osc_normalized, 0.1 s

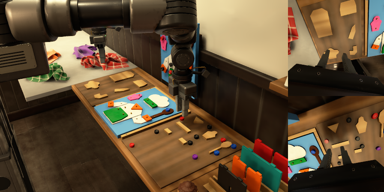R 543 -194 73, 0 0 -100, 9 -100 0, 29. L 365 262 149, 0 0 -100, -28 -96 0, 41. Base. Camera 153 -964 607, 27 83 -48, 94 -34 -6

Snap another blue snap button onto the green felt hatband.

[0.010, -0.092, -0.009, -0.012, 0.002, 0.196, 0.48, 0.000, 0.000, 0.000, 0.000, 0.000, 0.000, 0.26, 0.000, 0.000, 0.000]
